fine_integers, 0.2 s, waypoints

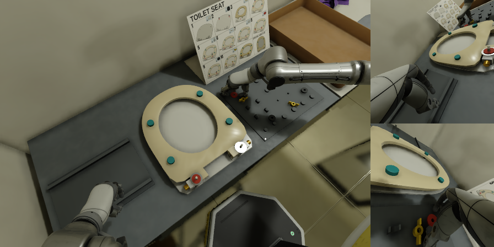R 602 -214 3, 0 0 -100, 65 76 0, 25, tips 15 22 122, 17 80 123, 7 47 80, -11 44 71. L 463 384 106, 0 0 -100, -87 50 0, 5, tips 16 -35 135, 17 -65 135, 7 -47 81, -11 -43 71. Base. Camera 295 226 711, 40 -22 -89, -56 -83 -4
60249,-21382,322,10889,29432,-33,2488,1507,2228,12180,1716,7989,12267,691,4683,8015,-1120,4381,7111,46301,38382,10574,15670,-27205,-1,486,1597,-3522,13473,1691,-6548,13504,695,-4710,8053,-1067,-4348,7128,0,0,0

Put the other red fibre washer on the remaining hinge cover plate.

60233,-21431,248,10894,29442,-77,2223,1557,2527,12180,1656,7737,12368,692,4705,7991,-1122,4380,7120,46326,38373,10558,15671,-27204,-14,477,1624,-3528,13475,1676,-6587,13508,691,-4702,8070,-1067,-4350,7157,-2,1,0
